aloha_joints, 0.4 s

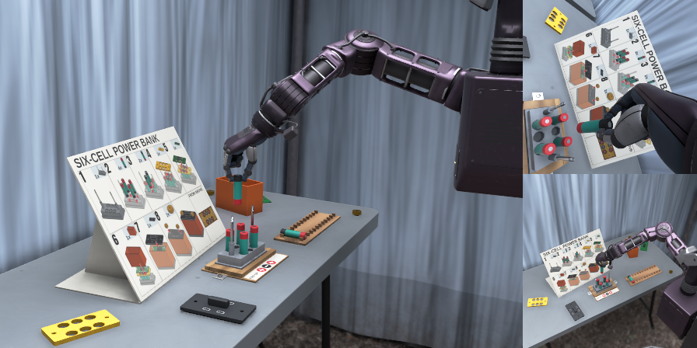R joints 111 8 -118 90 69 -52 60, 567 68 193, 13 -19 -97, 86 51 1, 6, tips 13 26 105, 13 53 105, 5 37 58, -8 35 51, -18 34 47. Torso joints 635. Base. Camera 98 1244 505, 32 -92 -23, -94 -34 3
[1.932, 0.145, -2.064, 1.568, 1.207, -0.906, 1.043, 0.08, 0.013, 0.026, 0.105, 0.013, 0.053, 0.105, 0.005, 0.037, 0.058, -0.008, 0.035, 0.051, -0.018, 0.034, 0.047, 0.635, 0.000, 0.000, 0.000]

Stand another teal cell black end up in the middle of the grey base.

[1.805, 0.125, -2.046, 1.539, 1.061, -0.937, 1.113, 0.00, 0.013, 0.031, 0.103, 0.014, 0.048, 0.104, 0.005, 0.037, 0.059, -0.008, 0.034, 0.052, -0.018, 0.034, 0.047, 0.635, 0.000, 0.000, 0.000]
